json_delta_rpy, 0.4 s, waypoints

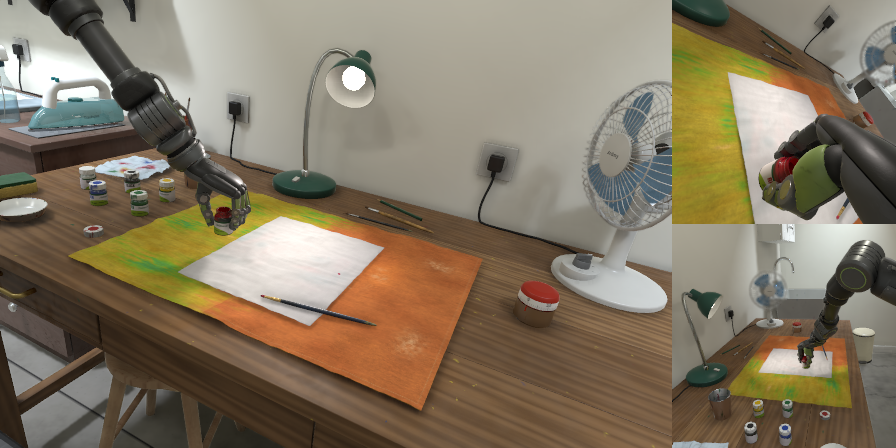R 454 -458 820, 0 0 -100, 67 -74 0, 27, tips 16 25 113, 25 68 113, 6 70 114, -11 63 111, -28 65 99. Camera -156 -943 1162, 84 36 -40, 43 -90 11

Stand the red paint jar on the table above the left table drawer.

{"arm": {"position": {"x": -26.8, "y": 83.5, "z": -11.3}, "rotation": {"roll": 0.0, "pitch": 0.2, "yaw": 6.0}, "grip": 0.15, "thumb": {"thumb_x": 2.0, "thumb_y": 14.5, "thumb_z": -3.8}, "index": {"index_x": -0.9, "index_y": -7.7, "index_z": -1.7}, "middle": {"middle_x": 0.0, "middle_y": -5.9, "middle_z": -1.7}, "ring": {"ring_x": 0.0, "ring_y": 0.2, "ring_z": 0.0}, "little": {"little_x": 0.1, "little_y": 0.0, "little_z": 0.0}}}
